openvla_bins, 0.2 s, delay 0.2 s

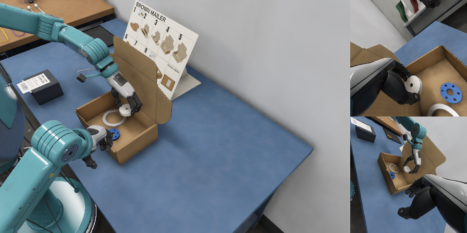R -207 107 716, 0 68 73, 30 -70 65, 43, tips 15 18 125, 21 76 125, 4 76 125. L -174 -29 954, 2 69 72, -86 -36 36, 46, tips 15 -14 124, 21 -75 125, 4 -74 125. Base. Camera 1597, 0 -68 -73

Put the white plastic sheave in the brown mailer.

128 128 128 128 128 128 114 128 128 128 128 128 128 128 128 128 128 128 127 128 128 128 81 128 128 128 128 128 128 128 128 128 128 128 128
